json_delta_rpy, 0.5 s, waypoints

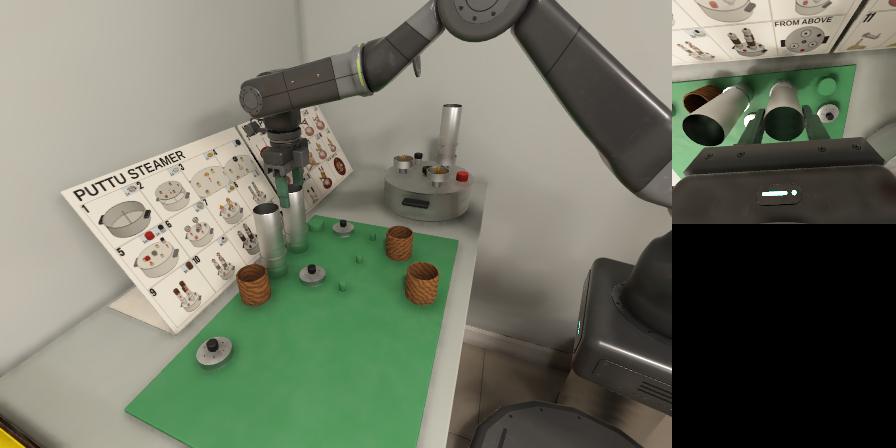R 746 128 148, 0 0 -100, 22 -98 0, 52. Base. Camera 254 604 468, 53 -68 -50, -80 -59 -4

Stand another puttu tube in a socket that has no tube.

{"arm": {"position": {"x": -3.4, "y": -12.6, "z": 44.1}, "rotation": {"roll": -0.4, "pitch": -0.3, "yaw": 0.1}, "grip": 0.38}, "base": {"forward": 0.1, "left": -0.2, "turn_left": 0.0}}
